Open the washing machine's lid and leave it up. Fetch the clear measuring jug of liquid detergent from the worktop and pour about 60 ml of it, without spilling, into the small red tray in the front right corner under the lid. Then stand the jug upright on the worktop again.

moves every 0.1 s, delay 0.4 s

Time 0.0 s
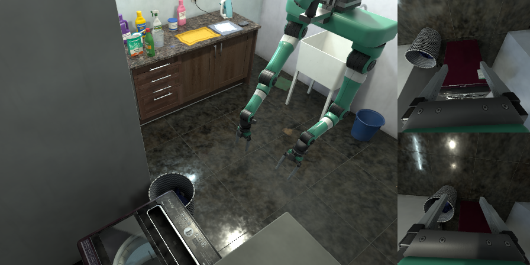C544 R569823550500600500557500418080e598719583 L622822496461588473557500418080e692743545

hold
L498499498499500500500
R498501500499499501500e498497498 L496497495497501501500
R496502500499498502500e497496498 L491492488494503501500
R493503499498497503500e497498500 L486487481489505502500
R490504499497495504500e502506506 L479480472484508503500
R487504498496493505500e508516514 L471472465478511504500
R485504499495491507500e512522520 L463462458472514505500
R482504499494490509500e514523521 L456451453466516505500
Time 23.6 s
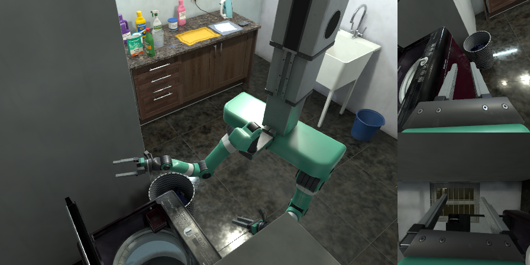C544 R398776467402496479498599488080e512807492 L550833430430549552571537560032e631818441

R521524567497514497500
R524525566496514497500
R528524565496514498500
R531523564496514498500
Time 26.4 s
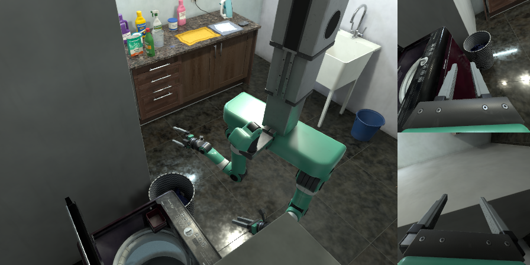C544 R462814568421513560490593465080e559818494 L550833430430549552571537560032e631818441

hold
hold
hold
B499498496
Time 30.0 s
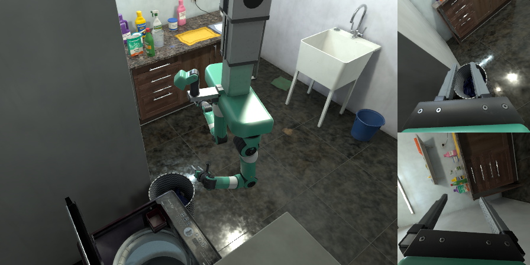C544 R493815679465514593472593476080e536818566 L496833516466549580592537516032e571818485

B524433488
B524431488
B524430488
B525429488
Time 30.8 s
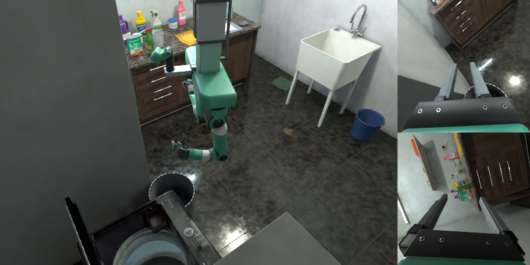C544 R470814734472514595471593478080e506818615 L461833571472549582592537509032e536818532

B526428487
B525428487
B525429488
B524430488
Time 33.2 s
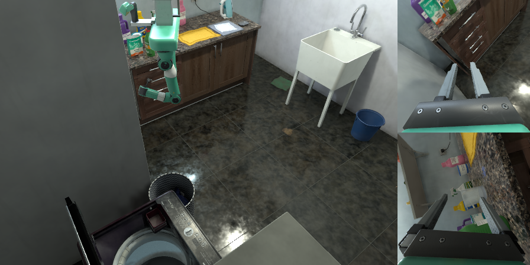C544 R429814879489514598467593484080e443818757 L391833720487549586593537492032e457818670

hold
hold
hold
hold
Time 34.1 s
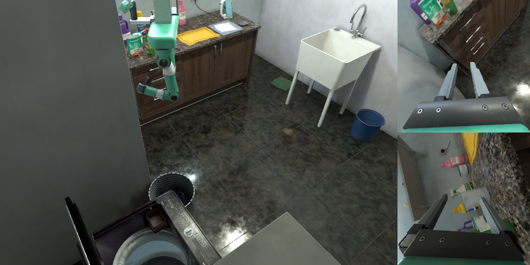C544 R428815885490514599467593484080e441818764 L389833727488549586593537492032e454818677

R508463526517505508500
R506452530521504510500
R501441532525500512500
R495435531527497512500
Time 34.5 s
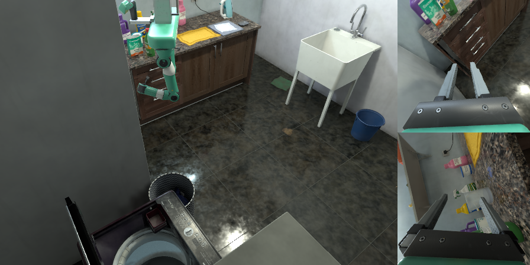C544 R430811887492509599464593488080e440818766 L389833727488549586593537492032e454818677

R490444525524495510500
R487458517518493507500
R487470510512494505500
R489478506508495503500
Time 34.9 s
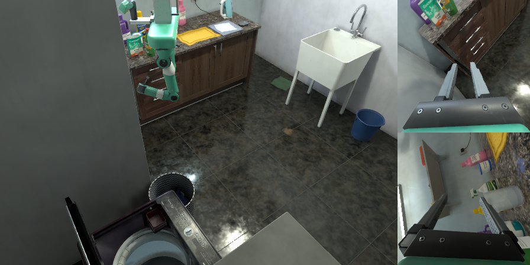C544 R431796897496486599454588511080e440819775 L389833727488549586593537492032e454818677

R493486504505497502500
hold
hold
R499499500
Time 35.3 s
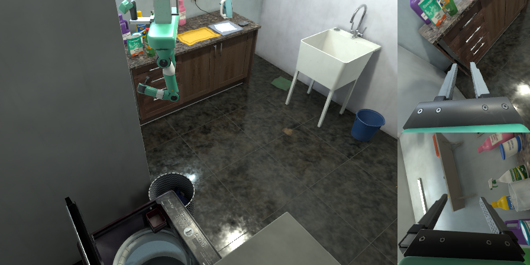C544 R427782902492466594445580524080e439818785 L389833727488549586593537492032e454818677

hold
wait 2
R497490498505498501500
R494479497510496501500
R489473500513493502500
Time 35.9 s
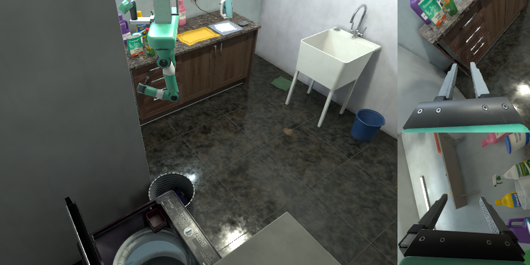C544 R426780903490463592444579526080e438818787 L389833727488549586593537492032e454818677

R483472505512491503500
R474471511512486503500
R464469514511481503500
R455470516509476501500
R447475517506473499500
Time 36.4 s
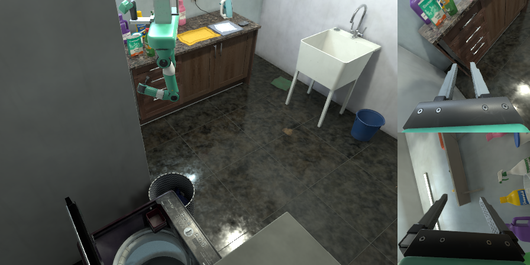C544 R424775903488455589442576530080e438818789 L389833727488549586593537492032e454818677

R442483517502470497500
R438491517497468495500
R437500517491467493500
R438509518486468490500
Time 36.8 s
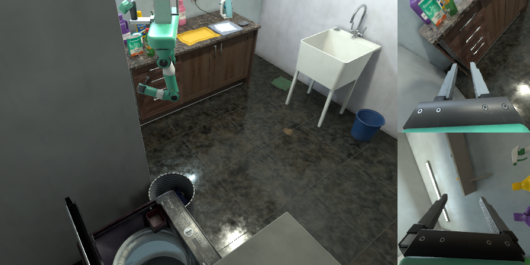C544 R415765906475444579434569528080e437815799 L389833727488549586593537492032e454818677

R442519518480470488500
R447527518474472486500
R454535519468475485500
R461541519464479483500
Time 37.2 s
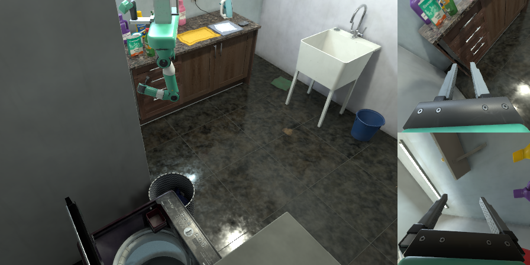C544 R396760911448445566431572506080e435809812 L389833727488549586593537492032e454818677

R471546518460484482500
R481550517456489481500
R494552515453495480500
R505552514451501479500
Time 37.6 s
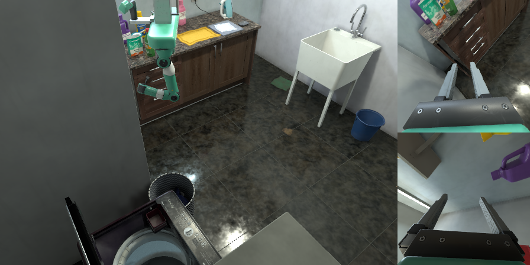C544 R378767917423468555445577467080e434801824 L389833727488549586593537492032e454818677

R517549511451508479500
R526545508452514479500
R531537505458517481500
R532529503465518483500
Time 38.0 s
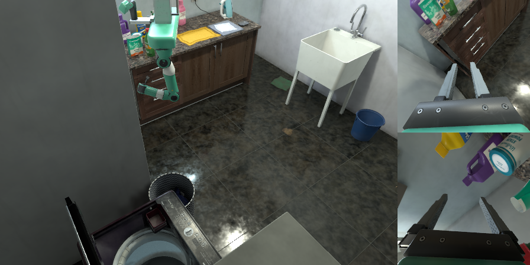C544 R370782922412509547468562428080e432790835 L389833727488549586593537492032e454818677

R526519501474515487500
R519512500483511491500
R511506499490507495500
hold
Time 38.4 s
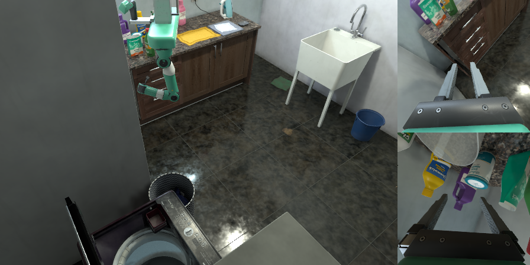C544 R374795925421546541470530409080e431778843 L389833727488549586593537492032e454818677

hold
hold
hold
R500507501500500500478
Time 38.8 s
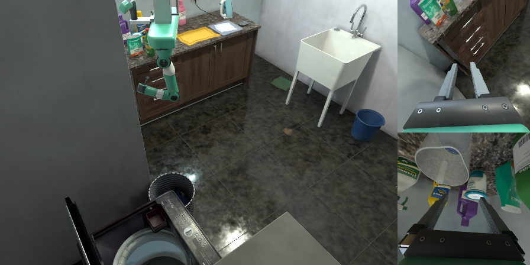C544 R383802926436568536458508410080e431772845 L389833727488549586593537492032e454818677

R500515501500500500460
R500524501500500500460
R500528500500500500460
R500529500500500500472
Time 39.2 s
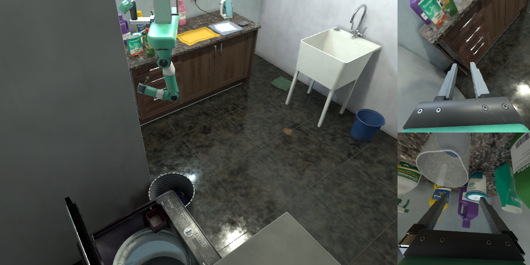C544 R383802926437569536457507410080e431772846 L389833727488549586593537492032e454818677

R500528501
R500527501
R500526500
R500523500
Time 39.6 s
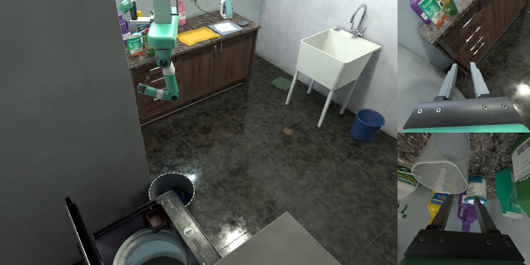C544 R383809926437569535457507410043e431773845 L389833727488549586593537492032e454818677

R500520500
R501514500
hold
hold
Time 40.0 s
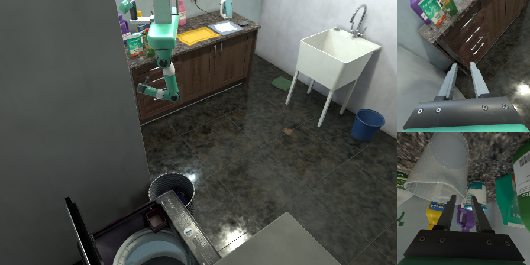C544 R383818926437569535457507410036e431774845 L389833727488549586593537492032e454818677

R500501500
hold
hold
R500500500500500500464
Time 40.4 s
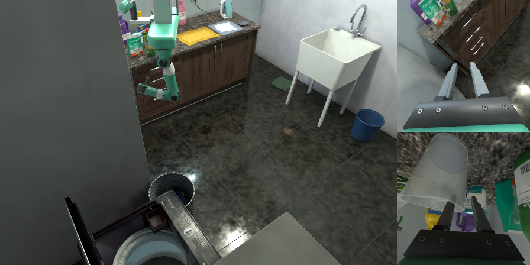C544 R383822926437569535457507410036e431774845 L389833727488549586593537492032e454818677

hold
hold
hold
hold
hold
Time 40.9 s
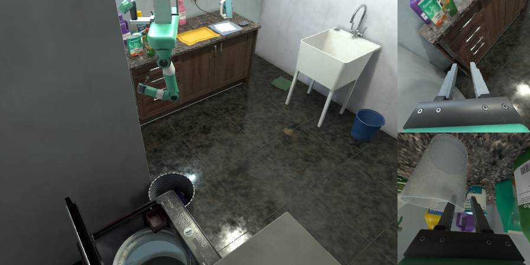C544 R383822926437569535457507410034e431774845 L389833727488549586593537492032e454818677

hold
hold
R501493498500501500500
R504487496500503500500
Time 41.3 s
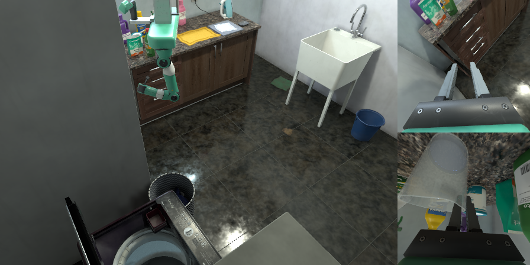C544 R384822926437569535457507410009e431774845 L389833727488549586593537492032e454818677

R513486491501507500500
R523489485501511500500
R532494477501515500500
R536497474501517500500
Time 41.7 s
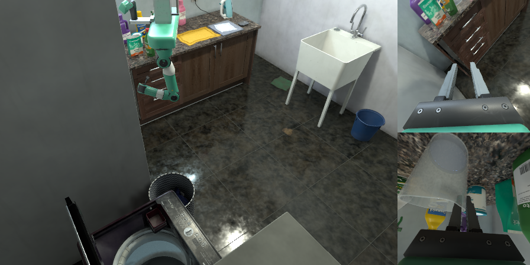C544 R384822925437570535456506410009e431774844 L389833726488549586593537492032e454818677

R537498473501518500500
R538499474501518501500
R538499475501517501500
R537500476501516501500
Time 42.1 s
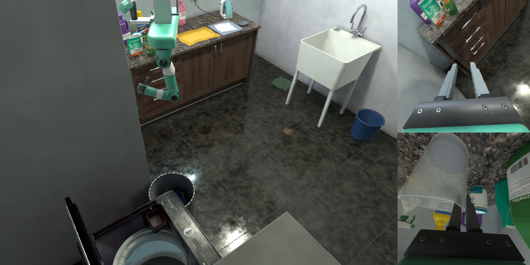C544 R391819921443570543445507417009e433787838 L389833726488550586593537492032e454818677

R529502481501513500500
R521506487501509500500
R511508494501505500500
R505510498
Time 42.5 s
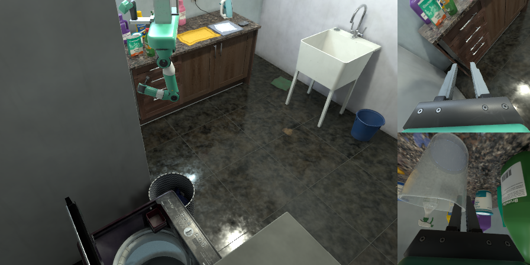C544 R403819912452569554430507429009e436800826 L389833726488550586593537492032e454818677

R502508500
hold
hold
R500500500500500499500
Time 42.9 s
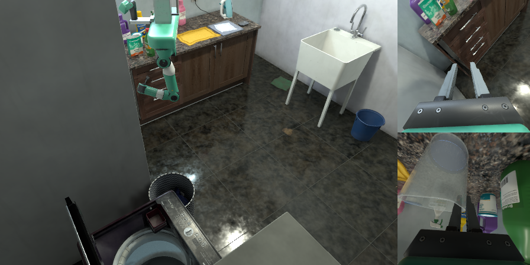C544 R409820908457569558423506436009e438805819 L389833726488550586593537492032e454818677

hold
hold
hold
R501500500500500500521
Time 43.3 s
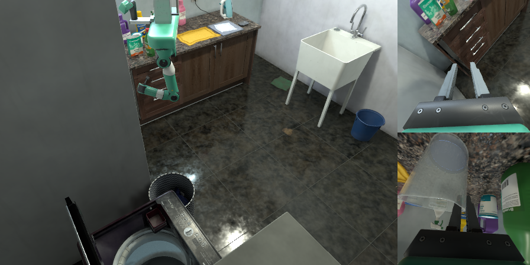C544 R410822908458569559423507437009e438806818 L389833727488549586593537492032e454818677

hold
hold
R500501500
hold
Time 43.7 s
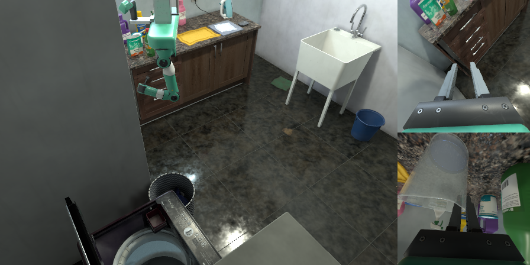C544 R410822908458569559423507437009e438806818 L389833727488549586593537492032e454818677

hold
hold
hold
R500493500
R500485500
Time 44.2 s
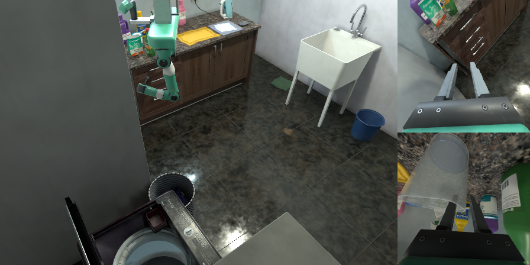C544 R410822908458569559423507437030e438806818 L389833727488549586593537492032e454818677

R500473500
R500465500500500500530
R500461500
R500460500500500500540
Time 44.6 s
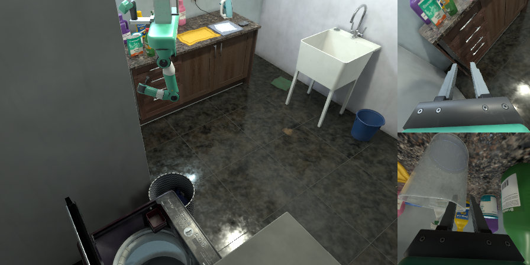C544 R410822908458569559423507437030e438806818 L389833727488549586593537492032e454818677

R500466500500500500533
R500473500
R500484500
hold
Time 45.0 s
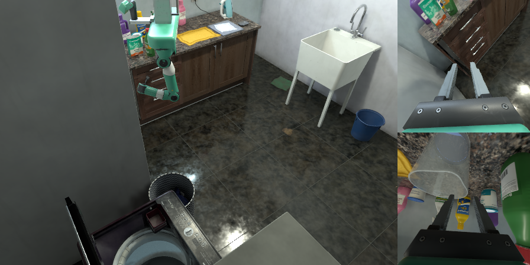C544 R410811908458569559423507437054e438803822 L389833727488549586593537492032e454818677

hold
hold
hold
B498499499
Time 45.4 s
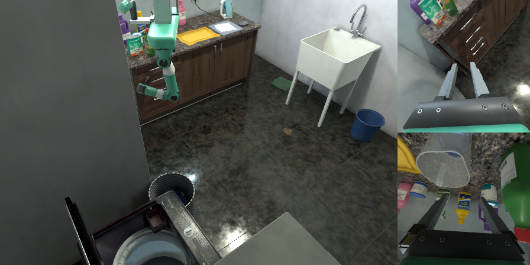C544 R410803908458569559423507437080e438799827 L389833727488549586593537492032e454818677

B494494498
B488486496
B482479494
B475472491
B469466489
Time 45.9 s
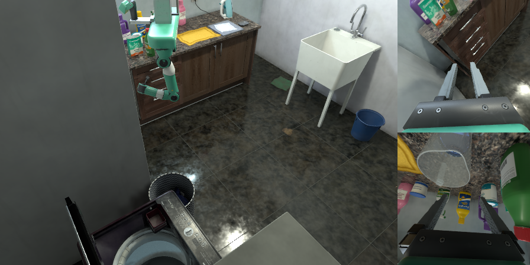C544 R410802908458569559423507437080e438799827 L389833727488549586592537491032e454818677

B464460487
B461456486
B457453485
B455450484
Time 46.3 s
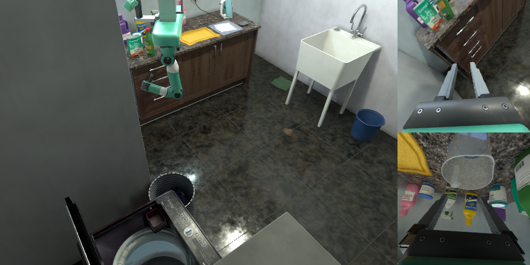C544 R423803918459569560421507439080e447799835 L398833737490550586592537489032e460818685

B453449483
B453448483
B453448483
B454450484
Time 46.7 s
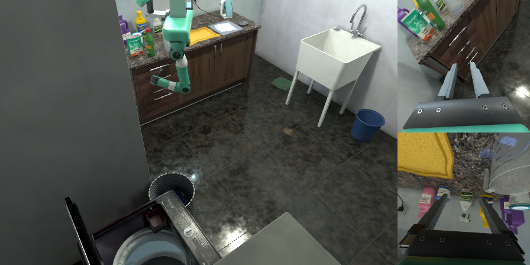C544 R448802938462569561419507442080e468799853 L416833758494549587592537485032e475818703

B456452484
B460456485
B464460487
B469465489
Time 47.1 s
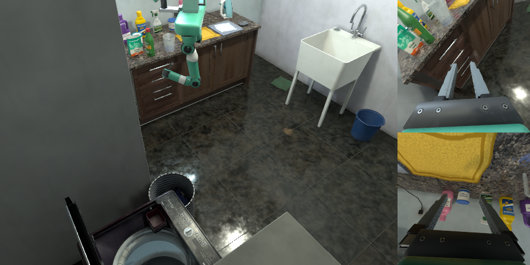C544 R479802960465569563416507446080e494799874 L438833782498549587591537481032e493818723

B474471491
B480477493
B486484495
B493492497
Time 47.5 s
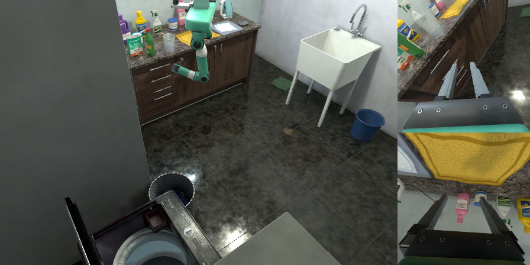C544 R505802977468569565414507450080e518799890 L457833801502549587590537477032e511818740

hold
hold
hold
hold
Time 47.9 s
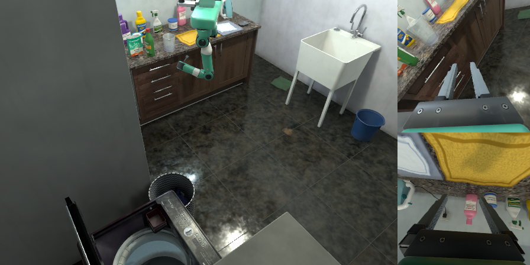C544 R518802984469569565413507451080e531799899 L466833809503549587590537476032e520818749

hold
hold
R494503499499497500500
R487506497499493501500
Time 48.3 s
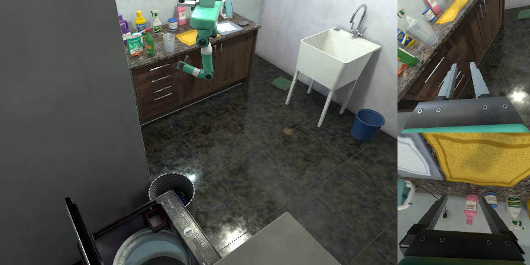C544 R518802984469569565413507451080e531799899 L466833809503549587590537475032e520818749

R476511494498488501500
R467515491498483502500
R460518488497480502500
R457519486497478503500
R456519484497477504500
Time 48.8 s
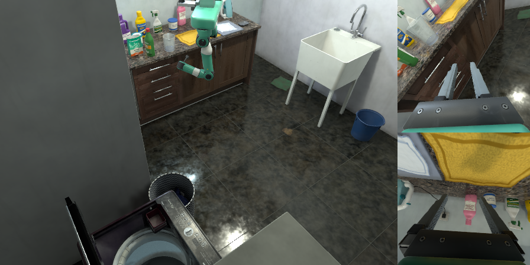C544 R517803984467570564414506449080e531799899 L466833809503549587590537475032e520818749

R456517482498476505500
R456516480499476506500
R457514478499477507500
R457512476499477508500
